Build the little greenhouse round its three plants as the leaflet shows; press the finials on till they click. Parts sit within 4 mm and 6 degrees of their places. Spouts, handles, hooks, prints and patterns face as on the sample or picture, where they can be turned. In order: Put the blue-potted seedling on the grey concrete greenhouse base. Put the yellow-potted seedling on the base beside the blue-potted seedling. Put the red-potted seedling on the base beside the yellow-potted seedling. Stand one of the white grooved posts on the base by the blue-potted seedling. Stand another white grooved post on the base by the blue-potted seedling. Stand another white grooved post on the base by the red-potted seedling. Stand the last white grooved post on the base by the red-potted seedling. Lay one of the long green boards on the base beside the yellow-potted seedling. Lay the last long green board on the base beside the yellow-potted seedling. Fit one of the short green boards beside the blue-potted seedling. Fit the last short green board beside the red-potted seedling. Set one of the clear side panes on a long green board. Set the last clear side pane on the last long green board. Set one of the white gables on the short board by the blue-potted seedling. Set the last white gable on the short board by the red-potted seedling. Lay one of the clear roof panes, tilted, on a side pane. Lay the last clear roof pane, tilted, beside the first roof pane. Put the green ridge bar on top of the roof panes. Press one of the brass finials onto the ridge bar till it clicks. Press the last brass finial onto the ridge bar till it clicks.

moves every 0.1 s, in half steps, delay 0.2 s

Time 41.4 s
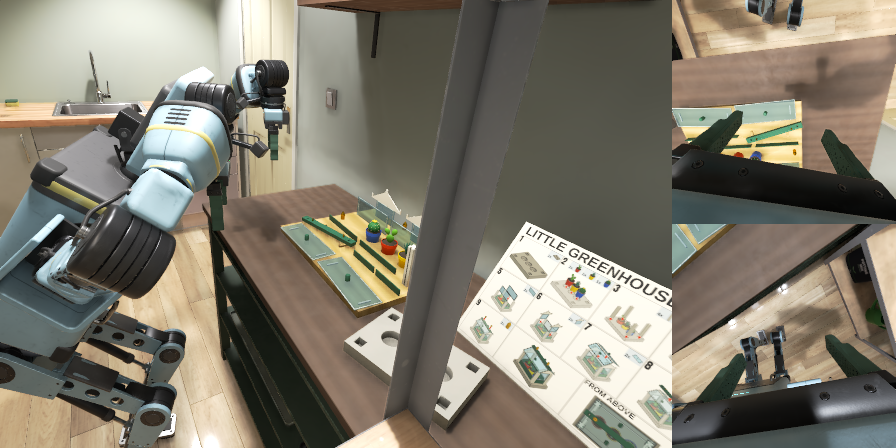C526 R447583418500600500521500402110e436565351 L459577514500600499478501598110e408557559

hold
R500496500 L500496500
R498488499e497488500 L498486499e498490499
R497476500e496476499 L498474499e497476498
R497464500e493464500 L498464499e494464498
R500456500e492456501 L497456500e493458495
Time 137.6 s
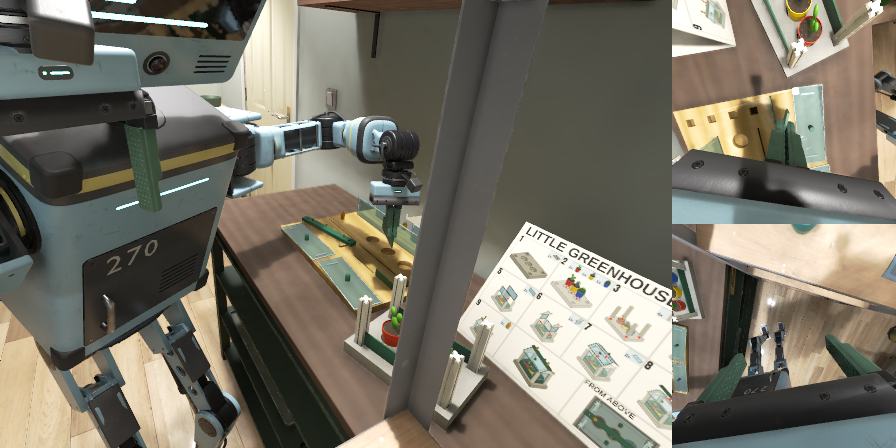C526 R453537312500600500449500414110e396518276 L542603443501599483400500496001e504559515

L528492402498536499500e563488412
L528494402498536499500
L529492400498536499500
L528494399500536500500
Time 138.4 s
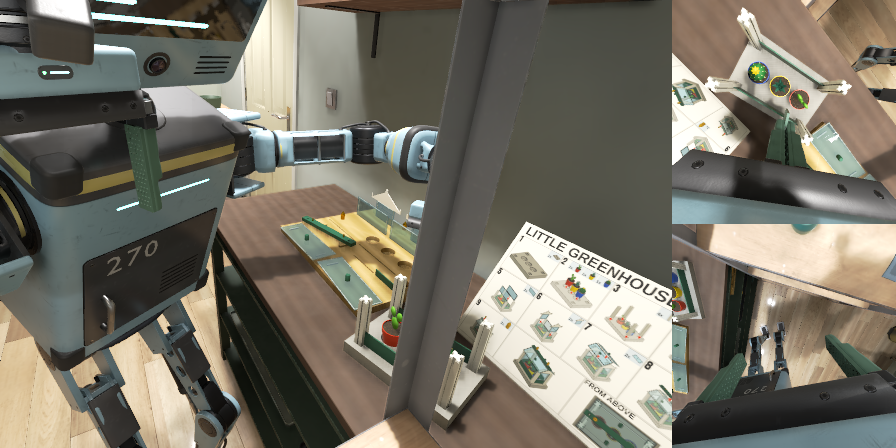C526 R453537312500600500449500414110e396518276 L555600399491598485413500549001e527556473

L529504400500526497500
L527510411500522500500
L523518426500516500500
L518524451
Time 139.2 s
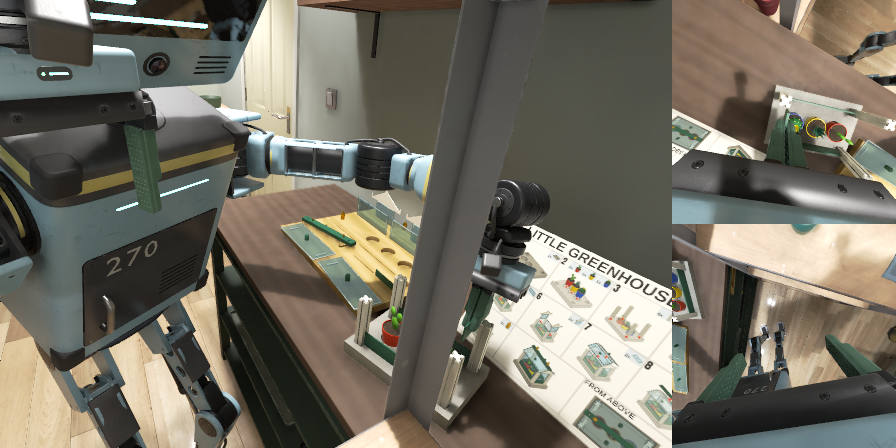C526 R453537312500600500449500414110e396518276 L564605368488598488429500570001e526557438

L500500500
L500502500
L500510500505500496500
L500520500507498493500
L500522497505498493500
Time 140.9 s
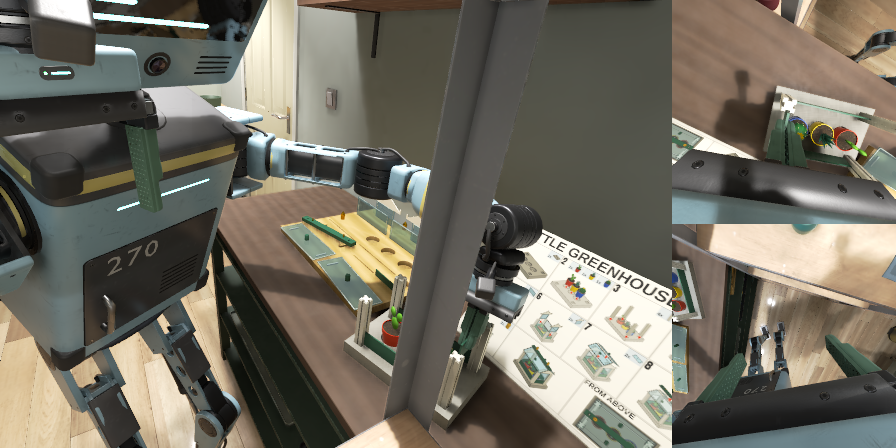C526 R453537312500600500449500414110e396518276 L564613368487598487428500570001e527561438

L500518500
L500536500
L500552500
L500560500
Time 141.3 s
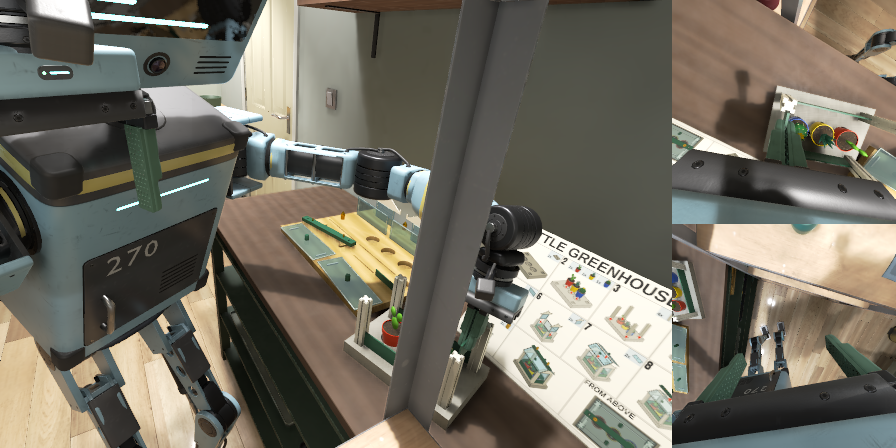C526 R453537312500600500449500414110e396518276 L564616368487598487428500570001e527563438

L500564500
L501562498
L500554497
L498544499
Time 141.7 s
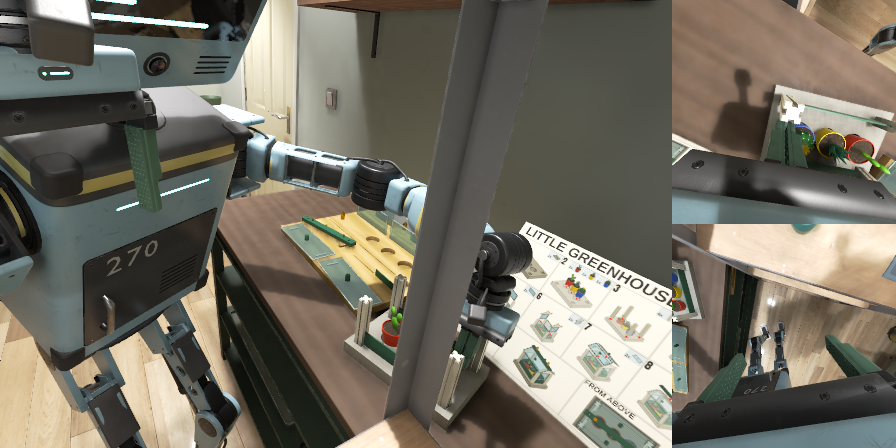C526 R453537312500600500449500414110e396518276 L564629368487598487428500570001e526570437

L500532500
L500524500
hold
hold
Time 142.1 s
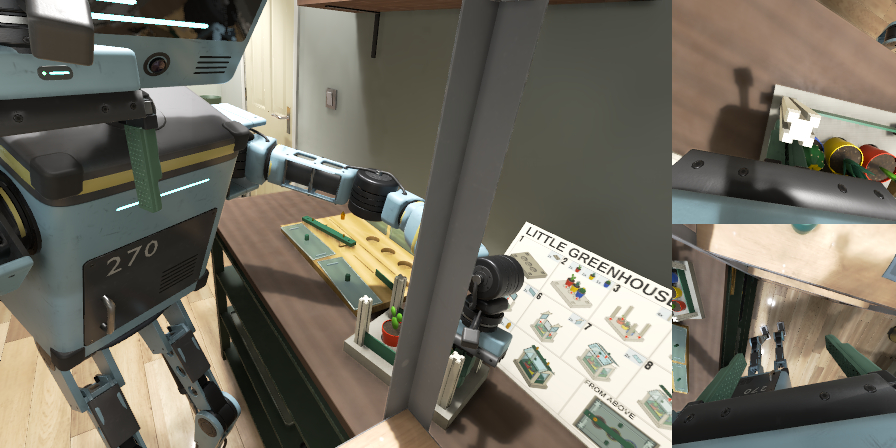C526 R453537312500600500449500414110e396518276 L564638368487598487428500570001e525574436

L500500500
hold
L500500500500500500511
hold
hold
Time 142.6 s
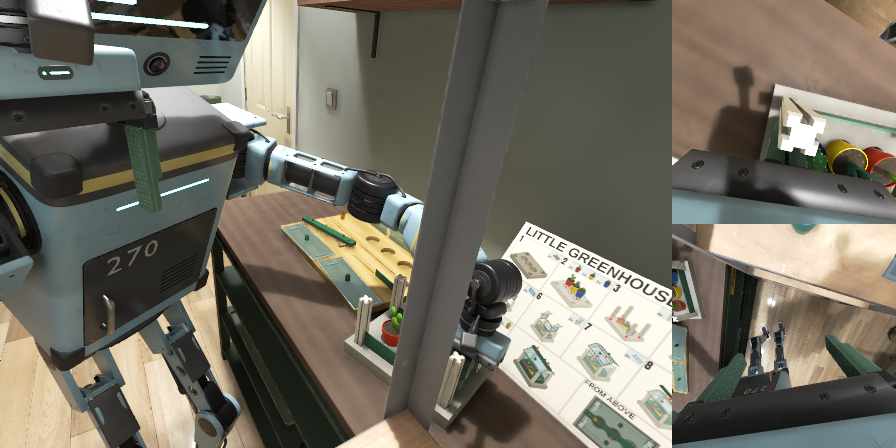C526 R453537312500600500449500414110e396518276 L564639368488598487428500570001e525574436

hold
L500496500
L500482500
L502462501500498500511
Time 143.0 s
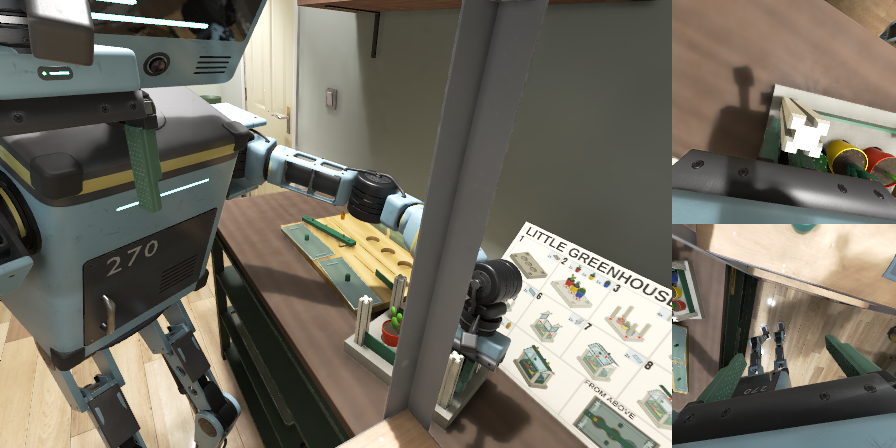C526 R453537312500600500449500414110e396518276 L564638368488598487428500570012e525574436

L500438507500494500500
L497422515500488500500
L493414534500476500500e516452560
L488418555499468502500
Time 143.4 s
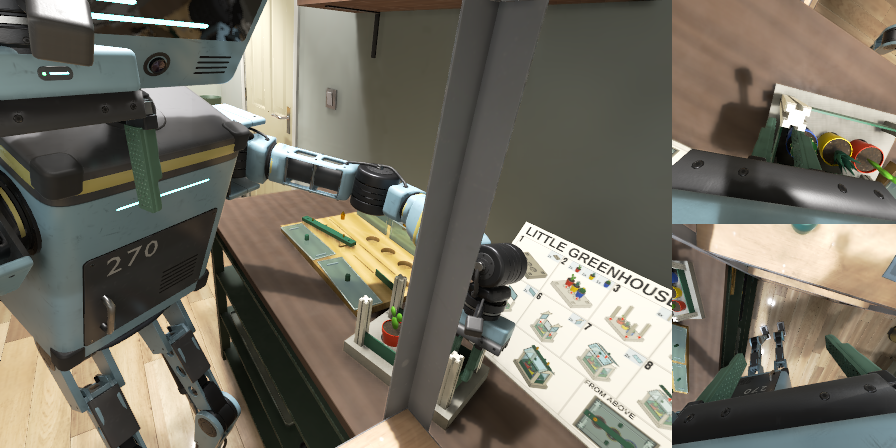C526 R453537312500600500449500414110e396518276 L564626370489598487425500566023e527568440

L485432576499464502500
L484448584500462500500
L483468589500462500500
L483482589500462500500
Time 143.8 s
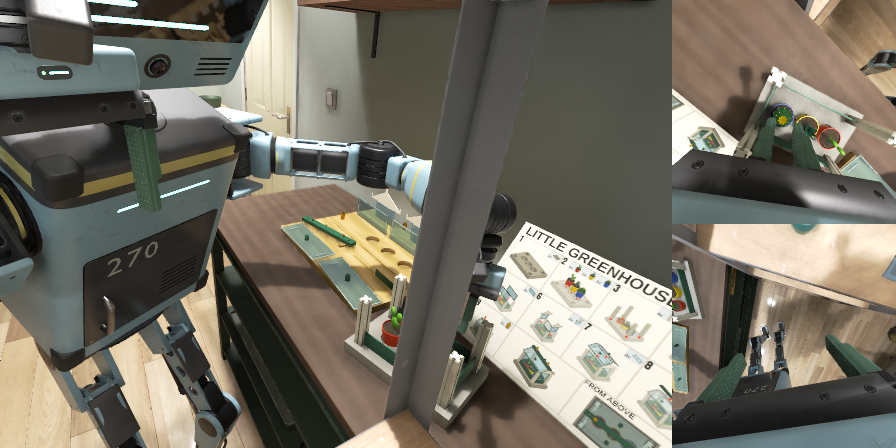C526 R453537312500600500449500414110e396518276 L561611384493598484411501545023e529560461

L483492586502462501500
L484496584500462503500
L484500584499462502500
L484504584500462500500
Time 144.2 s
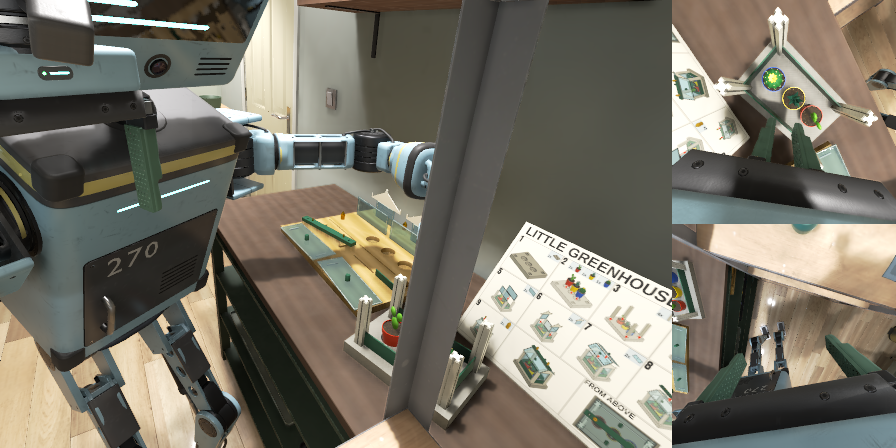C526 R453537312500600500449500414110e396518276 L557608403497598482402500518023e525560481

L484508584502464501500
L486512586502464501500
L483518589500462500500
L482524590500462500500
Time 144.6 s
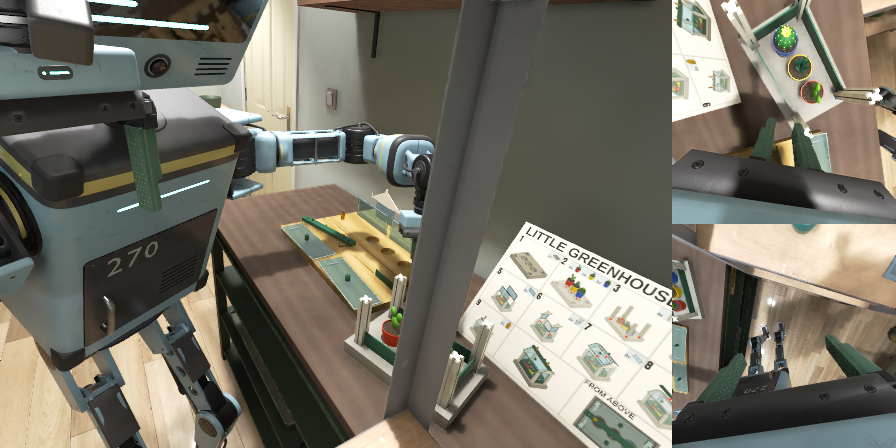C526 R453537312500600500449500414110e396518276 L554610421502598482401500489023e517560499

L482536590502462501500
L484552587502464501500
L489566571500468500500
L492574553500474500500
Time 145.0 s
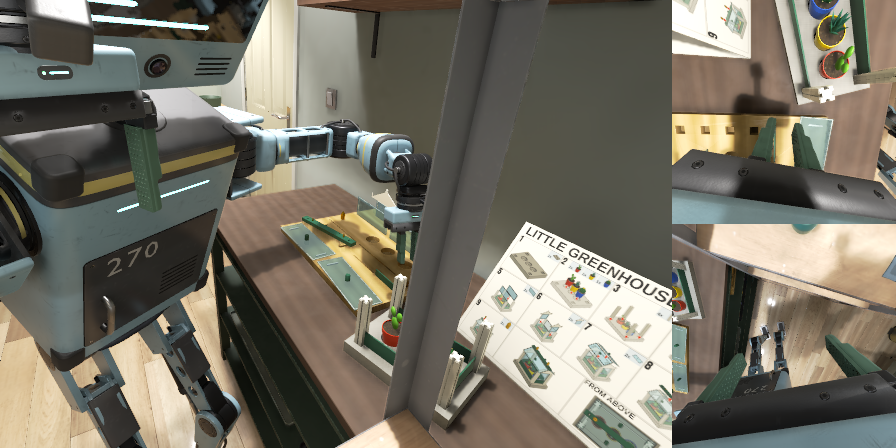C526 R453537312500600500449500414110e396518276 L550617441507598484407501462023e505562514

L494564530500484500500
L498544513500492500500
L500524503
hold
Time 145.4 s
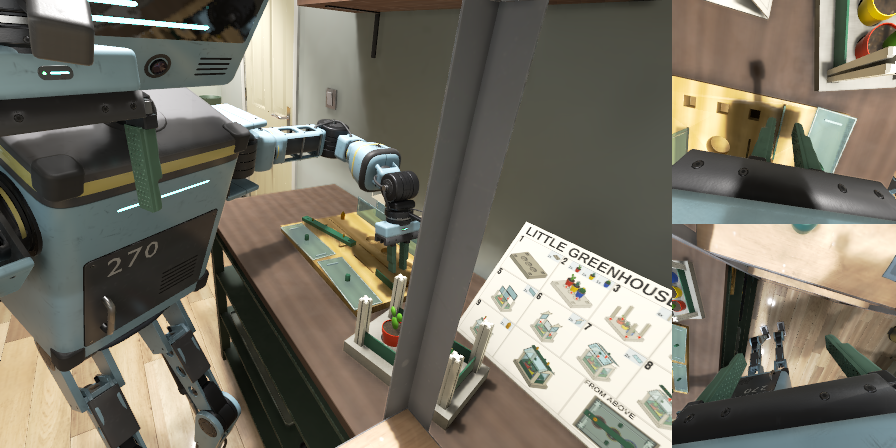C526 R453537312500600500449500414110e396518276 L548631448509598485413501450023e500563519

L500500500
hold
L500502500
L500516500
L500534500
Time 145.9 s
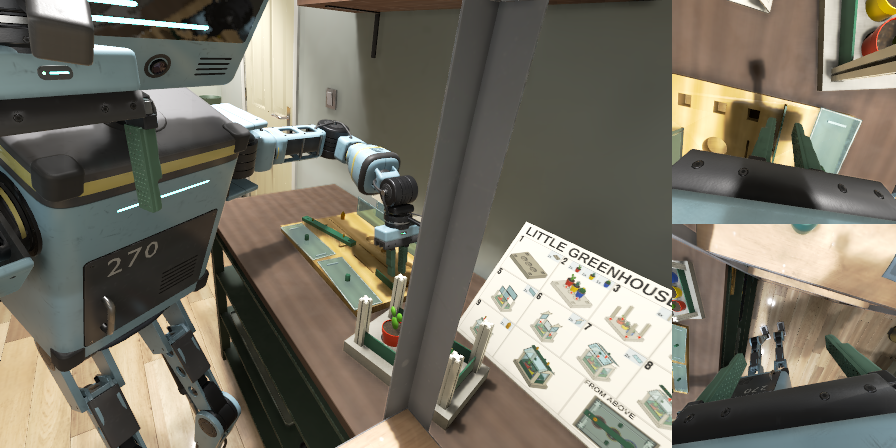C526 R453537312500600500449500414110e396518276 L548632448509598485414501450023e500564519

L500546500
L500548500
L501540498e509502491
L501528498
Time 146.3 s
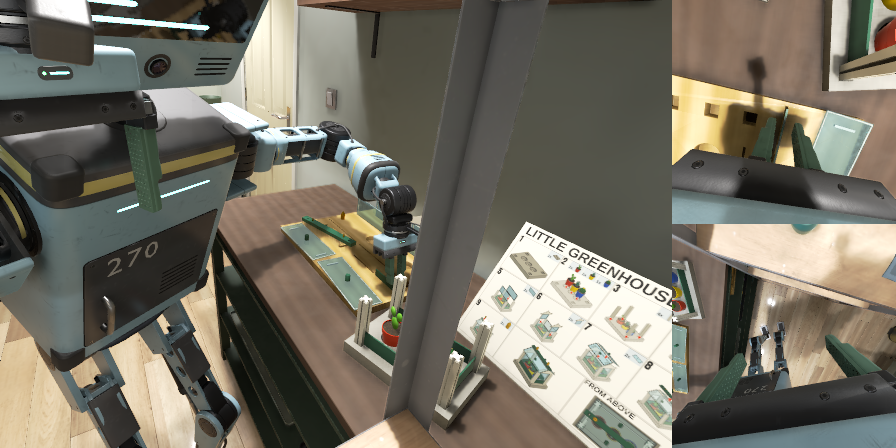C526 R453537312500600500449500414110e396518276 L548641449509599486414501450023e501566518

hold
L499506502
hold
L500500500500500500476
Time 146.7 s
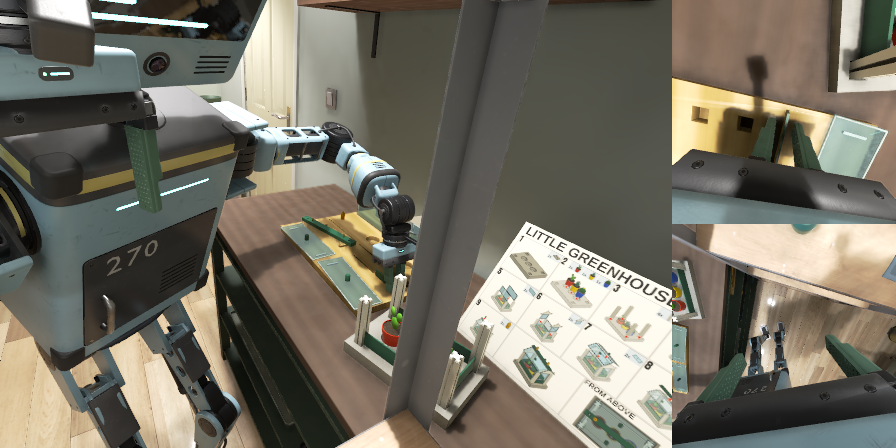C526 R453537312500600500449500414110e396518276 L548644449509598485414501450023e502565517

hold
hold
hold
hold
hold
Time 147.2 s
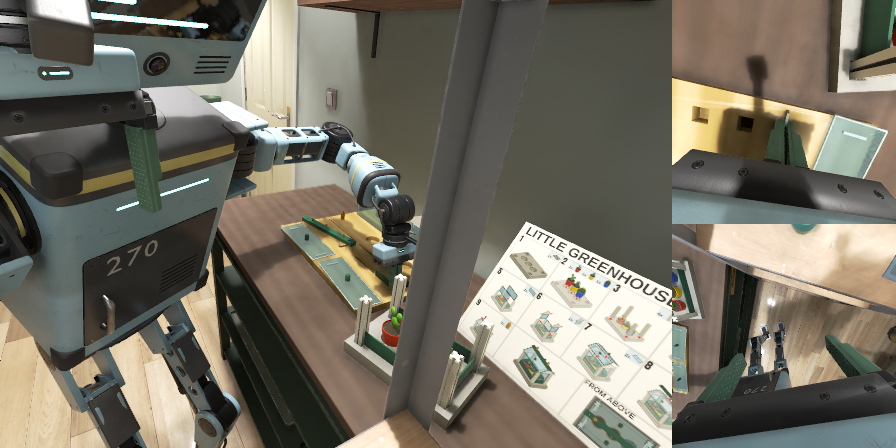C526 R453537312500600500449500414110e396518276 L548644448509598485414501450002e502566517

L500484500
L500466500500502500500
L498450496500506500500
L492442487500512500500
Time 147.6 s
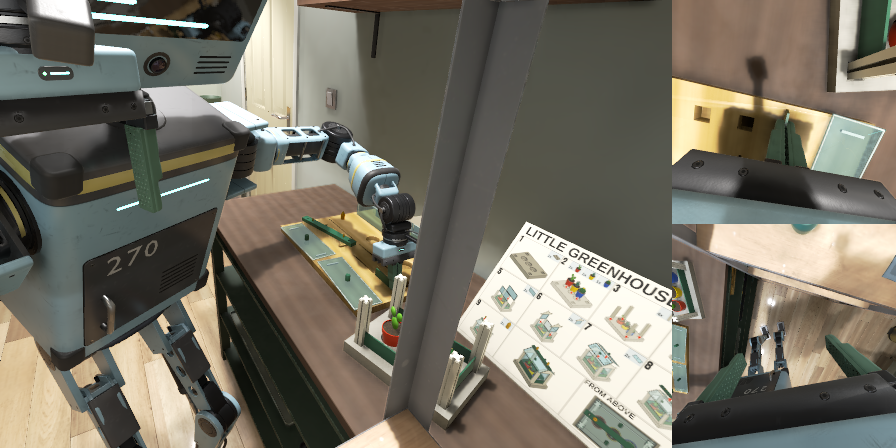C526 R453537312500600500449500414110e396518276 L548641448509598485413501450001e502565517

L486430468500530500500
L477422449500546500500
L473426439502556501500
L471436437502558501500
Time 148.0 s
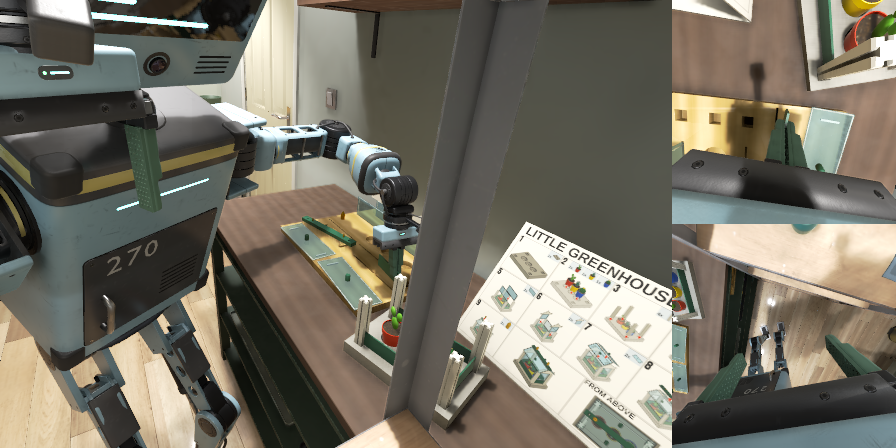C526 R453537312500600500449500414110e396518276 L545626442506598483405501469001e503563516

L471444437499560502500e535486461
L471448437499560502500
L472448436500560500500
L469450434500560500500
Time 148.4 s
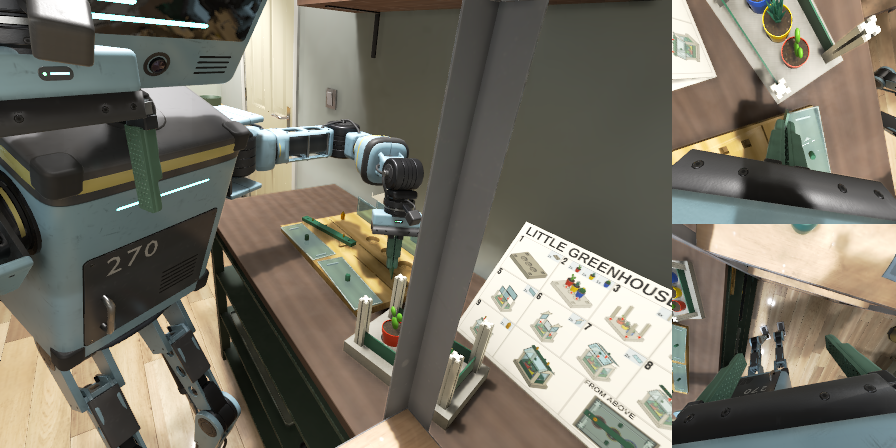C526 R453537312500600500449500414110e396518276 L539613428498598483401500514001e510560508

L467452430500558500500
L466456424500556500500
L469474426500550500500
L474494437500538500500e527490441
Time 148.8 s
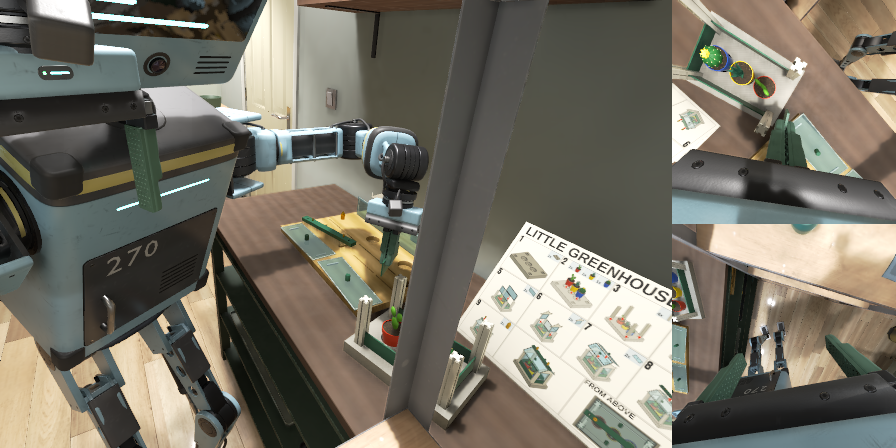C526 R453537312500600500449500414110e396518276 L532603413491598485416500555001e519558495

L481514462500522503500
L491522481499508502500
L498518496500502500500
L500506500
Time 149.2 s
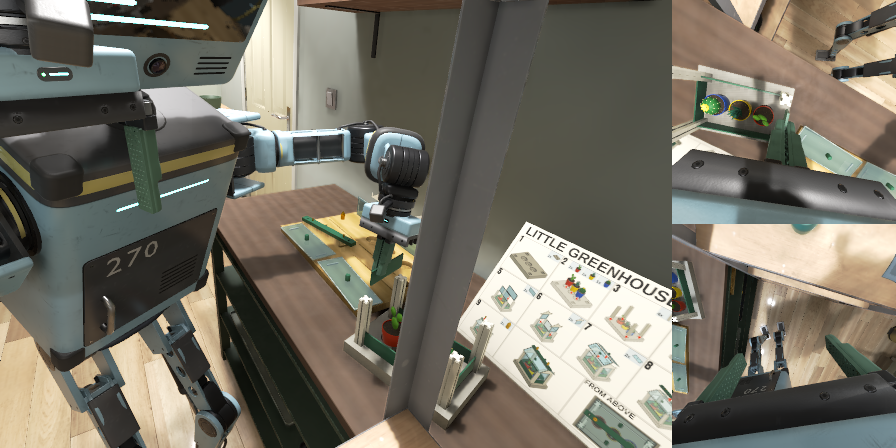C526 R453537312500600500449500414110e396518276 L528604403487598487428500570001e523558486

L500500500500500500500
hold
L500502500
L500510500503500495500
L500518500507500490500
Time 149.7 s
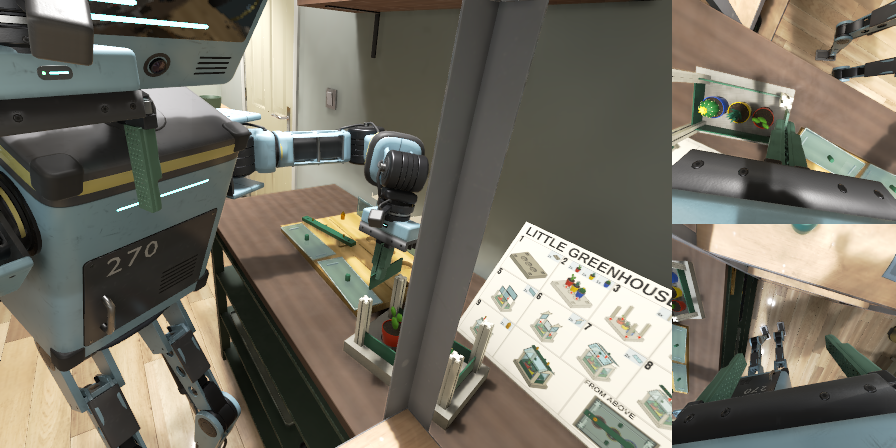C526 R453537312500600500449500414110e396518276 L528605403487598487429500570001e523558486

L500522497506500492500
L500520497
L498514499
L497506498
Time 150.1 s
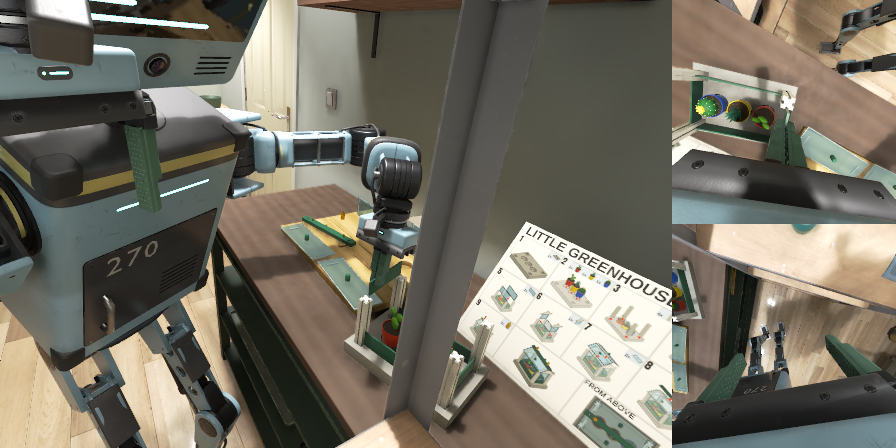C526 R453537312500600500449500414110e396518276 L528609403492599491429501570001e524559484

L498506499
L500508500499500502500
L502512501495500507500
L503516502491500509500
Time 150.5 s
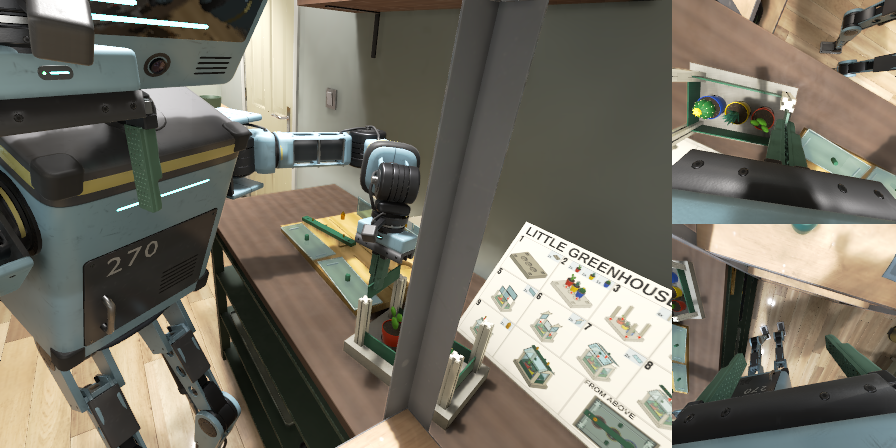C526 R453537312500600500449500414110e396518276 L528611403492599491429501570001e524560484

L503512502
hold
hold
hold
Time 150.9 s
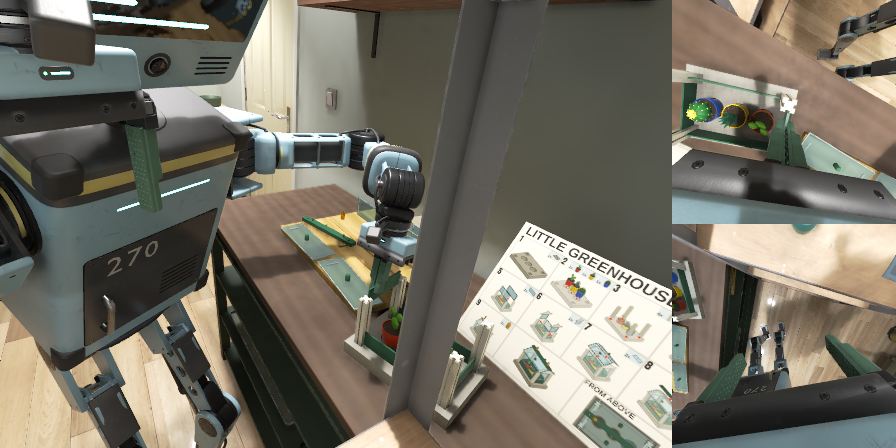C526 R453537312500600500449500414110e396518276 L528613403488598487429501570001e523561486

hold
L500518500
L498536499
L500552500
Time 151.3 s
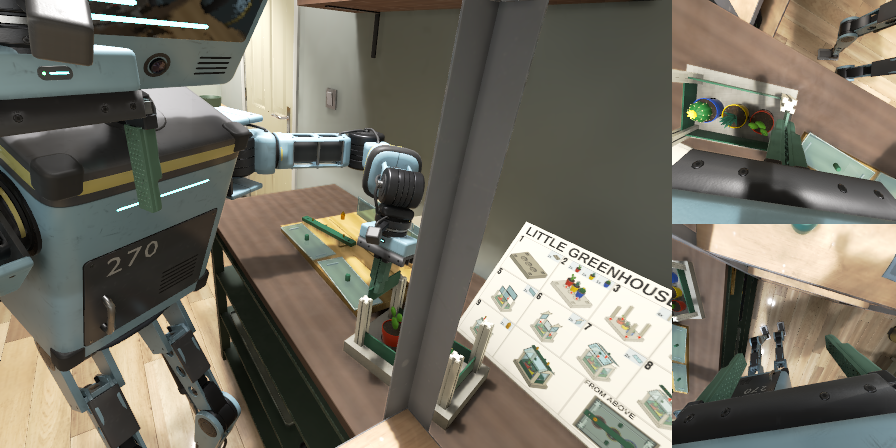C526 R453537312500600500449500414110e396518276 L528614403488598487429501570001e523562486

L500560500
L500564500
L500564500e500518497
L501556498
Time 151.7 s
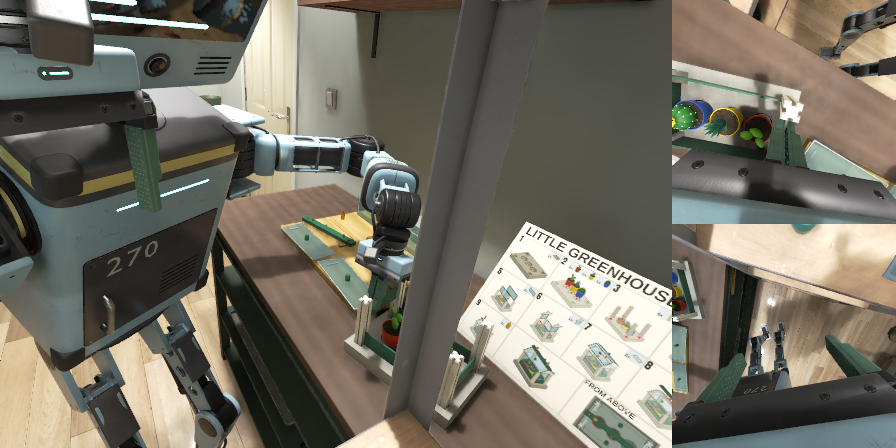C526 R453537312500600500449500414110e396518276 L528627403488598487429500570001e523567486

L501544498
L500532500
L500522500
L500510500499500502500
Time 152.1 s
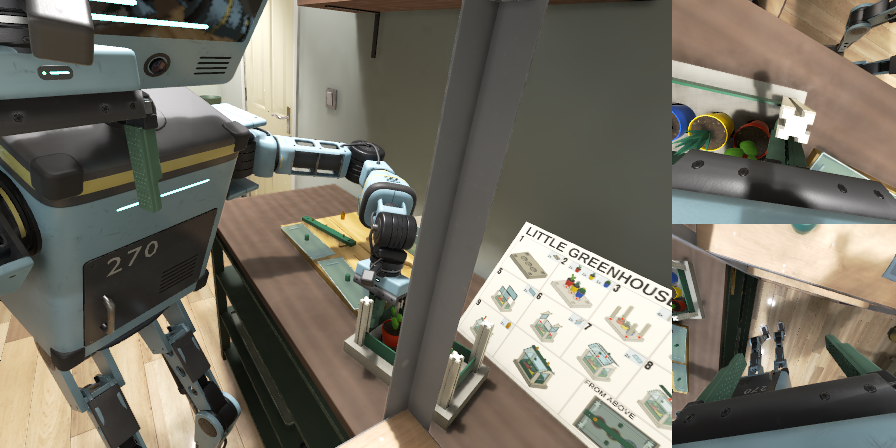C526 R453537312500600500449500414110e396518276 L528637403488598487429501570001e523570485

hold
hold
L498502499500500500511
hold
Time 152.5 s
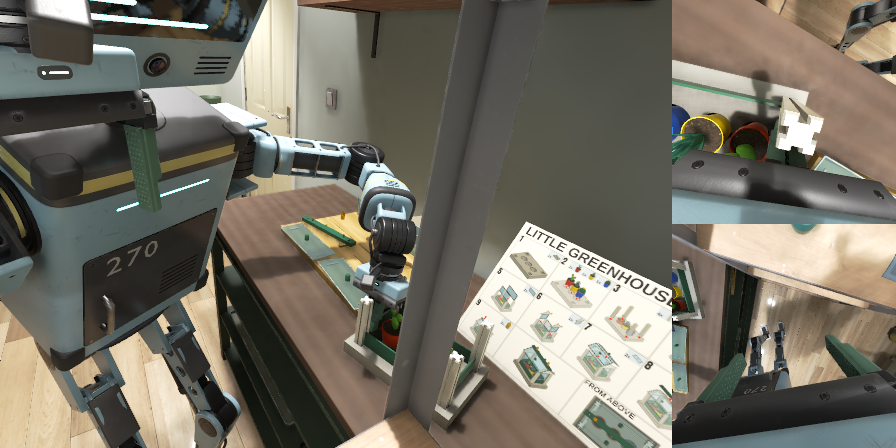C526 R453537312500600500449500414110e396518276 L528638403488598487429500570001e523571485

hold
hold
L500496500
L500482500
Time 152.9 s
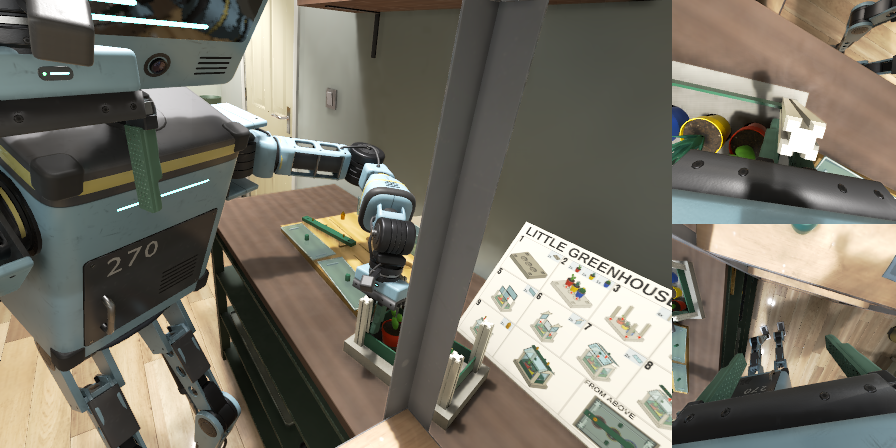C526 R453537312500600500449500414110e396518276 L528638403488598487429500570012e523571485

L500462503500500500513
L502442514500496500500
L504430530500492500500
L505434558503488500500
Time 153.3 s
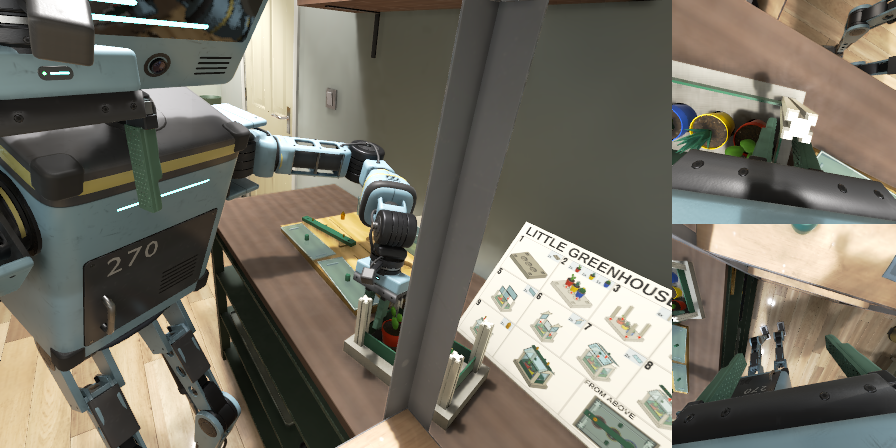C526 R453537312500600500449500414110e396518276 L528631404488598487428501569025e522568487

L508444585504482498500
L510458600503476500500
L511470606501474498500
L509482607504474498500
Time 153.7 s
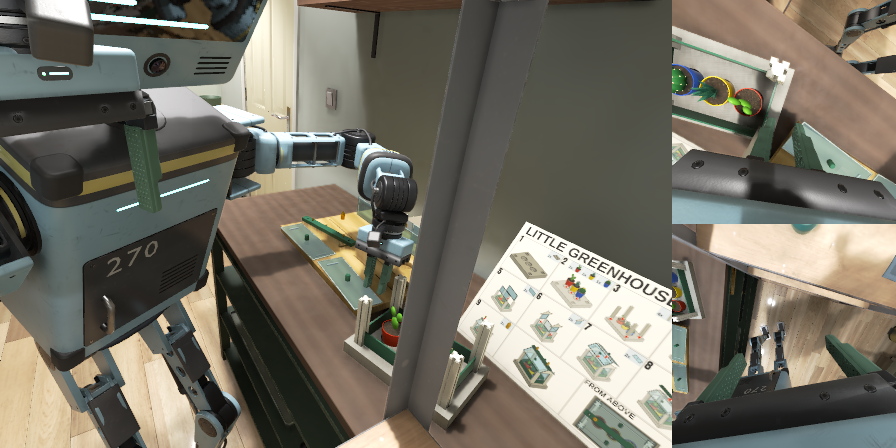C526 R453537312500600500449500414110e396518276 L530618420491599487419500559025e515563502

L512488607504472498500
L511492609504470498500
L510496610506468499500
L511498611506468499500
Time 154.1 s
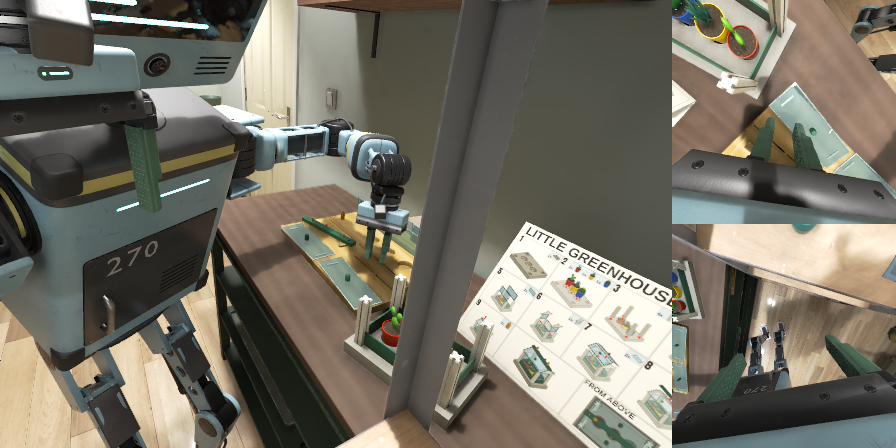C526 R453537312500600500449500414110e396518276 L532615444495599487409501541025e500561519

L513498610506468499500
L511498609506466499500e430496543
L511498609504466501500e433502536
L511496609503466500500
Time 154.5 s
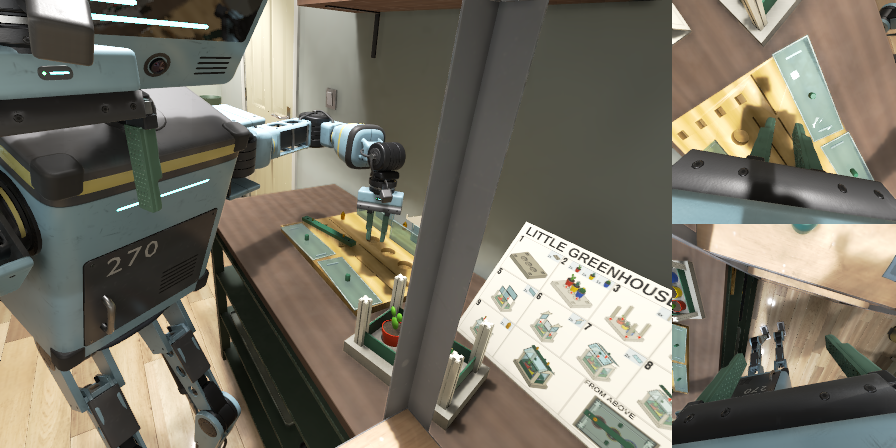C526 R453537312500600500449500414110e396518276 L534615468499600491401500517025e483559530

L511498611506468499500
L511498611507468500500
L511496609504468501500e455500515
L511498609504468501500e463502510
